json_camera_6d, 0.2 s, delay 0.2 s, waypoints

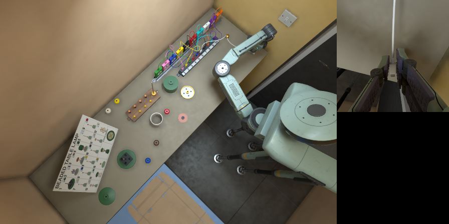R 587 -427 1510, -2 20 98, 44 -88 19, 12. Base. Camera 1440, 1 -23 -97
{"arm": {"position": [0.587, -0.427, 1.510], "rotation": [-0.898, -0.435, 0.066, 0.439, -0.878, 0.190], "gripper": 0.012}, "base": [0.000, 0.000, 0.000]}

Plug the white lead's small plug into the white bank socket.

{"arm": {"position": [0.546, -0.462, 1.457], "rotation": [-0.826, -0.523, -0.210, 0.510, -0.852, 0.120], "gripper": 0.000}, "base": [0.000, 0.001, 0.001]}
